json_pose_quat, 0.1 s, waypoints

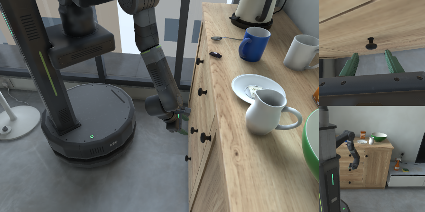R 218 -586 474, 60 -20 -78, -66 -67 -34, 58. Camera -301 -995 1218, 48 54 -69, 77 -64 3
{"arm": {"position": [0.218, -0.586, 0.474], "rotation": [0.043, -0.851, 0.407, -0.330], "gripper": 0.058}}

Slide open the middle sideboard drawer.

{"arm": {"position": [0.251, -0.596, 0.435], "rotation": [0.043, -0.853, 0.405, -0.327]}}
